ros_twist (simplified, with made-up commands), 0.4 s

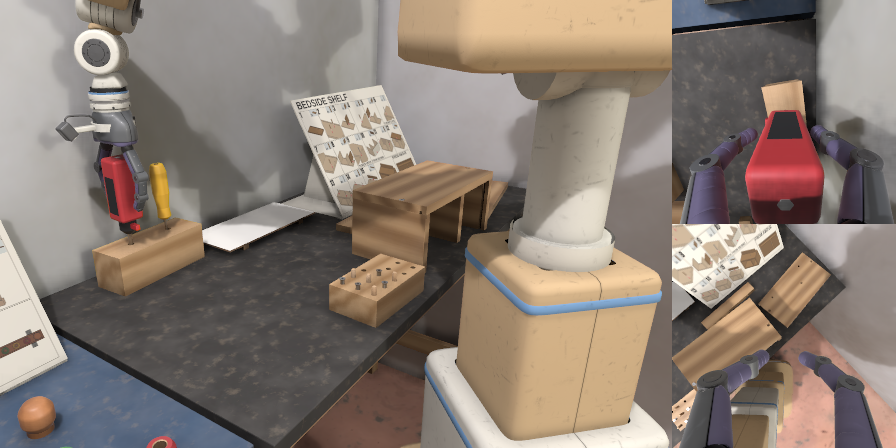R 415 -141 355, 38 0 -93, 0 -100 0, 34, tips 0 -26 146, 0 25 147. L 333 601 156, -1 0 -100, 74 67 -1, 62, tips 0 39 146, 0 -39 146. Base. Camera -561 410 430, 92 -18 -36, -19 -98 0

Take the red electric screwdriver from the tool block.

right_twist: {linear: {x: 0.000, y: 0.000, z: 0.000}, angular: {x: 0.00, y: 0.00, z: 0.00}}
right_gripper: {position: 0.034}
right_thumb: {thumb_x: 0.000, thumb_y: 0.000, thumb_z: 0.000}
right_index: {index_x: 0.000, index_y: 0.000, index_z: 0.000}
left_twist: {linear: {x: 0.000, y: 0.000, z: -0.038}, angular: {x: 0.00, y: 0.00, z: 0.00}}
left_gripper: {position: 0.053}
left_thumb: {thumb_x: 0.000, thumb_y: -0.013, thumb_z: 0.000}
left_index: {index_x: 0.000, index_y: 0.013, index_z: 0.000}
cmd_vel: {linear: {x: 0.000, y: 0.000}, angular: {z: 0.000}}
